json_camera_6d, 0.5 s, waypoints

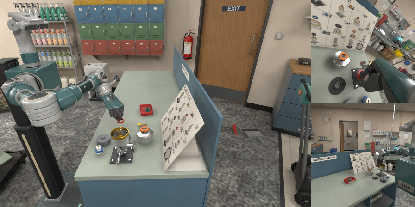R -195 77 906, -1 88 47, 77 30 -56, 0, tips 15 39 124, 16 55 125, 6 45 64, -10 42 57, -22 41 53. Base. Camera 648, -1 -89 -46
{"arm": {"position": [-0.195, 0.077, 0.906], "rotation": [0.635, -0.357, 0.685, 0.772, 0.305, -0.557], "gripper": 0.000, "thumb": [0.015, 0.039, 0.124], "index": [0.016, 0.055, 0.125], "middle": [0.006, 0.045, 0.064], "ring": [-0.010, 0.042, 0.057], "little": [-0.022, 0.041, 0.053]}, "base": [0.000, 0.000, 0.000]}

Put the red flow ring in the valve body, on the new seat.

{"arm": {"position": [-0.183, 0.101, 0.823], "rotation": [0.635, -0.343, 0.693, 0.772, 0.321, -0.549], "gripper": 0.000, "thumb": [0.016, 0.047, 0.122], "index": [0.017, 0.048, 0.123], "middle": [0.006, 0.045, 0.064], "ring": [-0.010, 0.042, 0.057], "little": [-0.021, 0.041, 0.053]}, "base": [0.000, 0.000, 0.000]}
